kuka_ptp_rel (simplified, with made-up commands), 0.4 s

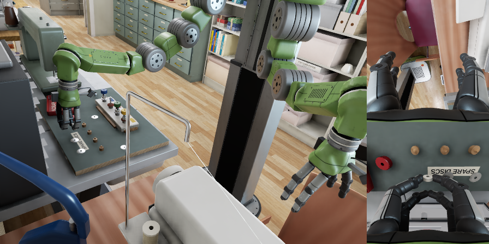R joints 1 39 10 54 140 118 49, 671 -212 57, 11 0 -99, 0 100 0, 14, tips 19 -14 147, 18 15 146, -18 6 142, -18 -6 142. L joints 53 -17 95 38 114 155 -135, 333 527 181, 0 0 -100, 96 -28 0, 126, tips 18 74 147, 18 -74 147, -18 -74 147, -18 74 147. Torso joints 670. Base. Camera 904 659 625, -58 -63 -52, -78 61 12

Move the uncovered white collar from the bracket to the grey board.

R: PTP_REL {A1 0.38, A2 -19.50, A3 2.63, A4 23.61, A5 10.24, A6 -19.38, A7 9.23}
R: GRIP(0.0)
L: PTP_REL {A1 -0.09, A2 0.15, A3 -0.14, A4 -0.04, A5 -0.01, A6 -0.03, A7 0.10}
